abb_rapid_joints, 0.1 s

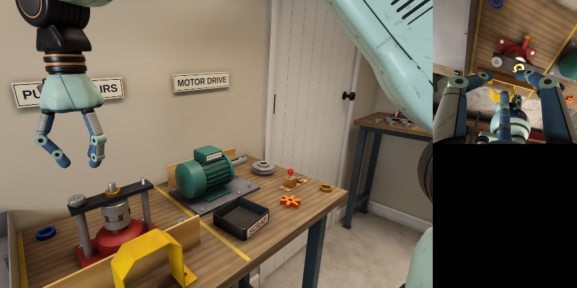R joints -31 25 81 -4 67 130, 465 281 228, 0 1 -100, -13 -99 -1, 44, tips 0 -30 147, 25 15 147, -26 15 146. Torso joints 283. Base. Camera -28 329 390, 77 -55 -31, -58 -81 -2
MoveAbsJ [-31.3,25.2,81.0,-3.9,67.2,130.0], vmax, fine, tool0;
g_MoveTo 43.7;
Set_thumb [0.0,-30.1,146.7];
Set_index [25.5,14.6,146.8];
Set_middle [-26.0,14.9,146.3];
Set_torso [282.5];
Set_base [0.0,0.0,0.0];

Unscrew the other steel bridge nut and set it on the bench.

MoveAbsJ [-32.8,28.6,80.2,-3.7,64.4,154.1], vmax, fine, tool0;
g_MoveTo 43.9;
Set_thumb [0.0,-30.0,147.0];
Set_index [25.8,14.7,146.9];
Set_middle [-25.4,14.6,147.1];
Set_base [-0.1,-0.2,0.0];
